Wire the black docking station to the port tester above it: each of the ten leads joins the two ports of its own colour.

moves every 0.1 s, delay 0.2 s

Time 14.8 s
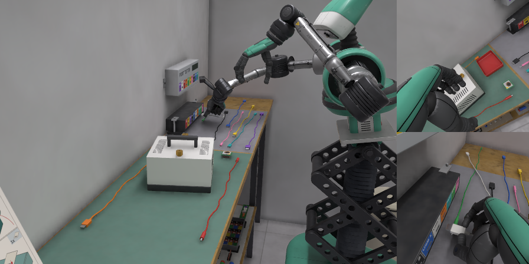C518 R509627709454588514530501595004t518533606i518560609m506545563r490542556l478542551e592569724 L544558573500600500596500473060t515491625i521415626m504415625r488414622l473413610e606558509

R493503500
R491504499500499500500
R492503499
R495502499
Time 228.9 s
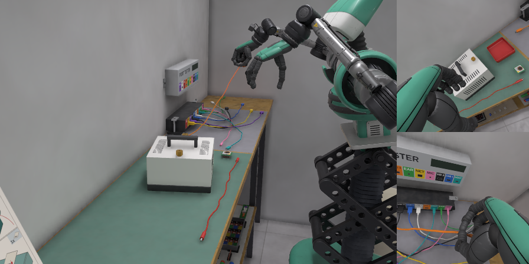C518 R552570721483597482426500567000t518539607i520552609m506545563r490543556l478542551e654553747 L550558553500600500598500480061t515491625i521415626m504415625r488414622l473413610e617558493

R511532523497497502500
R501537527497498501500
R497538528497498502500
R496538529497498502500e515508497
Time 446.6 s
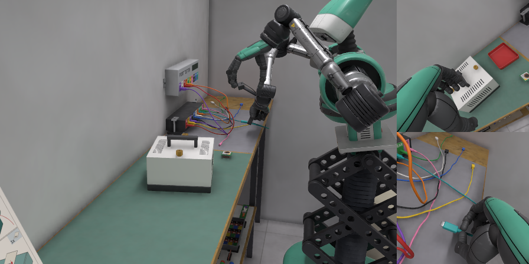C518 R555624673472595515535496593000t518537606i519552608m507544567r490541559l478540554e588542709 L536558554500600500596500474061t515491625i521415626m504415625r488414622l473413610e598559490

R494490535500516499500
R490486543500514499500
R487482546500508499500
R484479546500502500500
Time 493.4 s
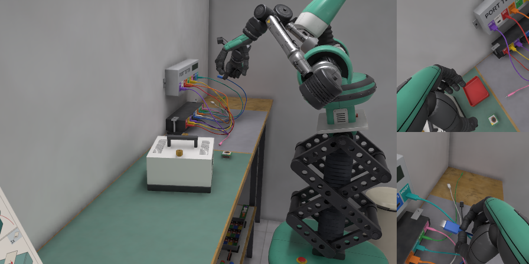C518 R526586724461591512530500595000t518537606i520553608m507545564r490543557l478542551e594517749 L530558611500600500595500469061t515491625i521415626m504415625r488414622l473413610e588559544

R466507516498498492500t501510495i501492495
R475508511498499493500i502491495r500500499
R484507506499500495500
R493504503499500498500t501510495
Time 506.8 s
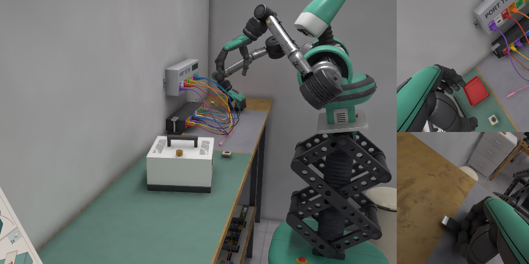C518 R551636767502599516599500488000t517538606i519554607m506544568r490541562l479540556e597552773 L530558611500600500595500469061t515491625i521415626m504415625r488414622l473413610e588559544

R500501500i499505501r500500502l500500502
Ri499504501
Rm500501502r500501501
Rt500501500i500500501
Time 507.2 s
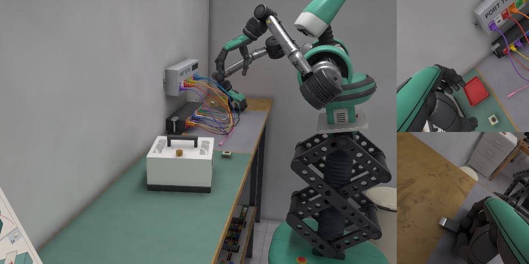C518 R552636767502599516599500488003t517534606i518561607m506542573r490539565l479539560e597552773 L530558611500600500595500469061t515491625i521415626m504415625r488414622l473413610e588559544

Rt501504499i501496499m500501499r500501498l500500498
Rt501507497i501493497m500500497r500500497l501500497
Rt501507497i501493497
Rm500500497r500500497l501501497
Rt499494503i499505503m500500502r500500502l500500502
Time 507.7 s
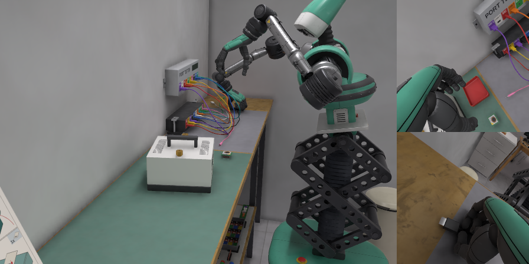C518 R552637767502599516599500488000t518539604i519556605m506543571r490540563l479539557e597553773 L530558611500600500595500469061t515491625i521415626m504415625r488414622l473413610e588559544

Rt499493504i499506504r500500502l500500502
Rt499492504i499507504m500500502l500500502
Rt499494503i499505503m500500502r500500502l500500501
R501502501500498500500t499503501i500496501l500500501
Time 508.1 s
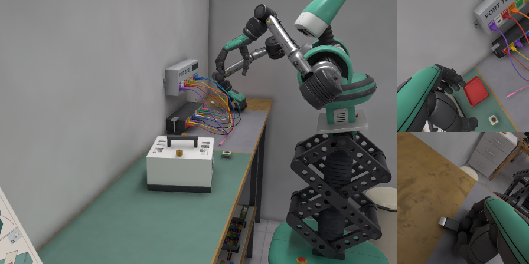C518 R551636767502599516599500488002t518535606i518559607m506543573r490540565l479539559e597552773 L530558611500600500595500469061t515491625i521415626m504415625r488414622l473413610e588559544

R501502502500495500500t500504500
R501502503500495499500m500501501
R501503502i500495500
Rt500502500i501495500
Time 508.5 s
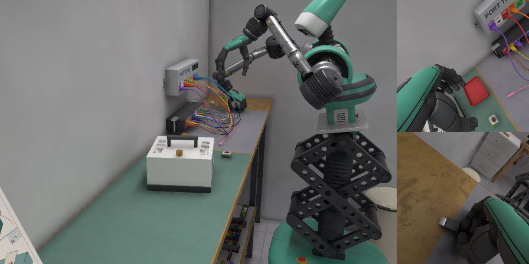C518 R552636768501599516600500493000t517537606i519556608m507543574r490540566l479539559e597552773 L530558611500600500595500469061t515491625i521415626m504415625r488414622l473413610e588559544

Ri500499500
R500501501t500500499i500498499
R500498501t501503498i501495498m500500497r500501498l500500498
R500494501t500504497i501494497r500500497l501500497
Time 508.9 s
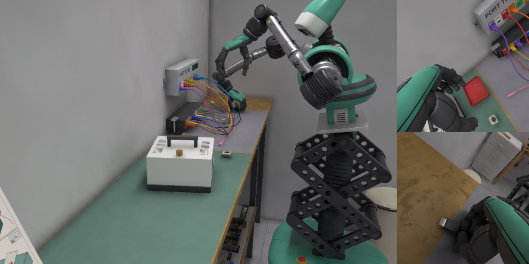C518 R552636768501599516600500493000t517537606i519554608m507544574r490540566l479539560e597552773 L530558611500600500595500469061t515491625i521415626m504415625r488414622l473413610e588559544

R500490500t500504498m500500497
R501489499t500503499i500497499m500500497r500500497l501501497
R501490499t500502499m500500497r500500497
R500493500m500500497
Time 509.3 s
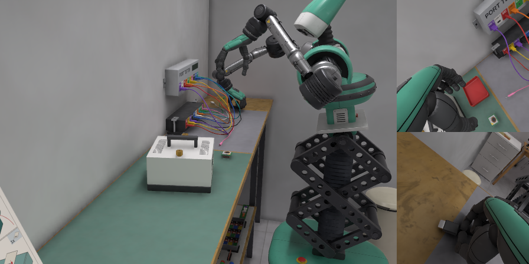C518 R552633768501599516600500493000t518537606i519553608m507544571r490540563l479539556e598551774 L530558611500600500595500469061t515491625i521415626m504415625r488414622l473413610e588559544

Rm500500498r500501498l500500499
hold
hold
R505499496501499500500t500505498i501496497m500500499l500500499
R511497491504498501500i501495497m500500498r499501498l500501498
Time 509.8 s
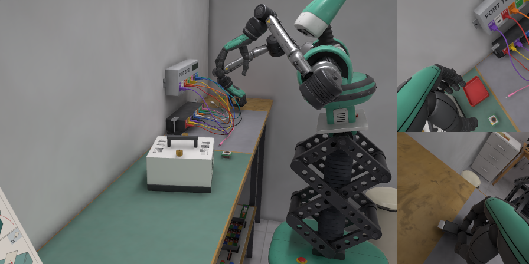C518 R552631768501599516600500493000t518537606i519553608m507544568r491541560l479540555e598550774 L530558611500600500595500469061t515491625i521415626m504415625r488414622l473413610e588559544

R520495483508496501500m500500497
R528493475511493500500m500500497r499501497l500501498e506483501
R533493465511490500500
R533493460510487501500t500506497i501494497m500501498r500501498
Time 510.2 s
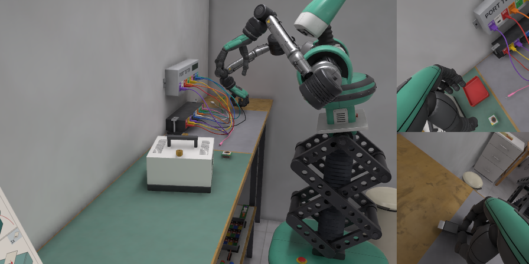C518 R558630763500597524600501498000t518537606i519552608m507544566r490542558l479541553e601546775 L530558611500600500595500469061t515491625i521415626m504415625r488414622l473413610e588559544

R528494460507486501500t501507497i502493496l500500499
R521495463505486500500t501508496
R514496467502487500500t501509496i502492495
R510496469501487500500t501510495i500491494
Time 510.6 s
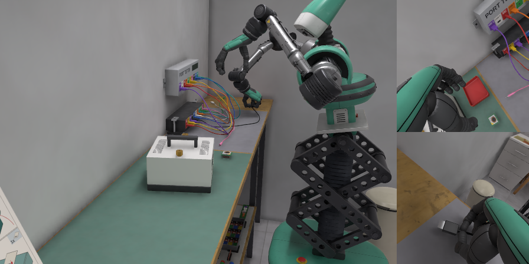C518 R569627748492593535599502517000t518537606i520552608m507545563r490543556l478541551e599541772 L530558611500600500595500469061t515491625i521415626m504415625r488414622l473413610e588559544

R508496465501486500500t500511494i498491494
R507495459501483500500t500509495i496493495
R505494456501482500500t502508496i501492495l500501500
R502493456502482501500t502509496i500491495e477494465
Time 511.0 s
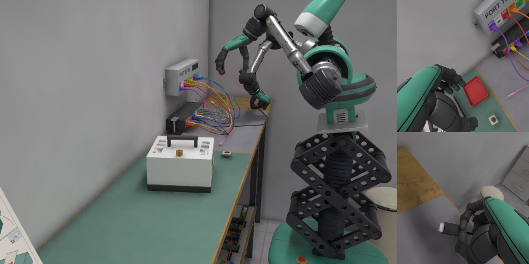C518 R573625733484592535593502537000t517538606i520552608m507545563r490543556l478541551e591539764 L530558611500600499595500469061t515491625i521415626m504415625r488414622l473413610e588559544

R499494462502485501500t501510495e480495465
R497495469501487501500t501507496i497494496m500500499
R494493469501487502500t502506497i500494496
R492489467502485503500t502505498i501495497
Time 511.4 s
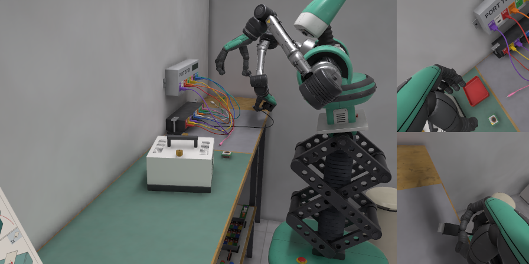C518 R573622716475591533582502558000t516538606i520552608m507545563r490543556l478542551e583538750 L530558611500600499595500469061t515491625i521415626m504415625r488414622l473413610e588559544

R487482467503484504500
R484477472504485505500
R483476481504489505500m500500501
R483476491503492505500e506477485
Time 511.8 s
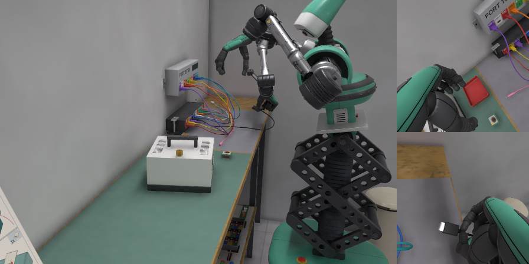C518 R568617703464588530567503574000t516537607i519552608m507545562r490543556l478542551e579535738 L530558611500600499595500469061t515491625i521415626m504415625r488414622l473413610e588559544

R477472500502493505500e512470492
R470467505502493504500e513474501
R466467510501493502500e512482510
R467471513500494500500e511487513
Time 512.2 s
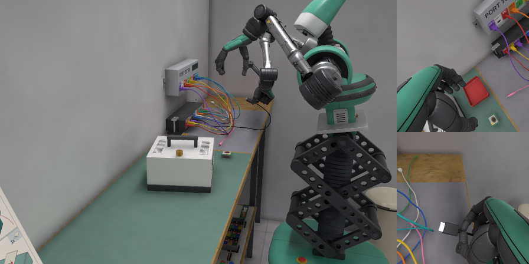C518 R559605700454584528557504582000t516537607i519552608m507545563r490543556l478542551e583525734 L530558611500600500595500469061t515491625i521415626m504415625r488414622l473413610e588559544

R470476515499496500500t502507497i501494496
R473480515499496499500t503508496i502493495
R469480517499495498500t502506497i501495497
R463480519499495496500
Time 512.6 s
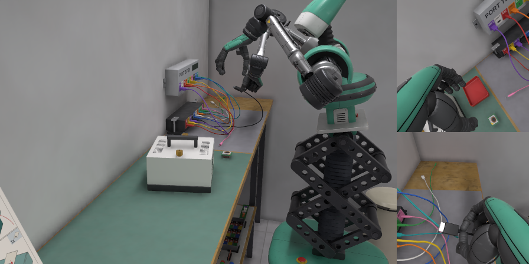C518 R546594705452584524551504586000t516538607i519552608m507545563r490543556l478542551e587521740 L530558611500600500595500469061t515491625i521415626m504415625r488414622l473413610e588559544

R458483521498494495500t501505498l501499500
R457489522497493494500m500500501r500500501l501499501
R457495523497492492500t502506497m500499502
R458499522498492491500i501494496
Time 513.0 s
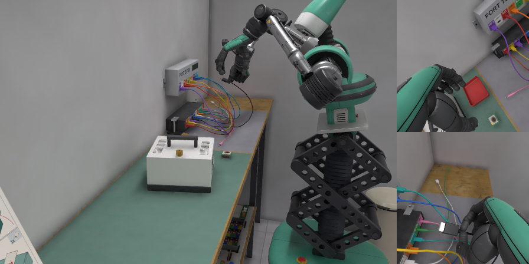C518 R530587713457588519544503590000t516538607i519552608m507545563r490543556l478542551e588522744 L530558611500600500595500469061t515491625i521415626m504415625r488414622l473413610e588559544

R462503520498494491500t502507497i501493496
R467506516498496492500t503508496r500499501
R476507512498497493500i502492495
R485506507499498495500t503509495
